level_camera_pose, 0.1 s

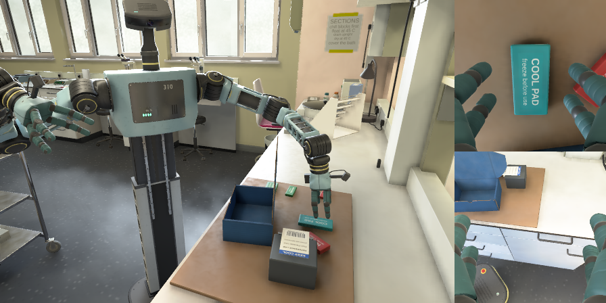R -393 205 661, 83 53 -19, -23 0 -97, 112, tips 19 -66 131, 19 66 131, -19 66 131, -19 -66 131. L 317 525 822, 16 98 -6, -35 0 -93, 74, tips 19 45 131, 19 -45 132, -19 -45 132, -19 45 132. Base. Camera 608, 0 36 93, 100 1 0
R402551415583553481477500403112t500500500i500500500m500500500r500500500 L579631456516598494465500407074t500500500i500500500m500500500r500500500 B500500500

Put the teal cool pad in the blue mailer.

L580637455516598494465500406067t500497500i500503500m500503500r500497500
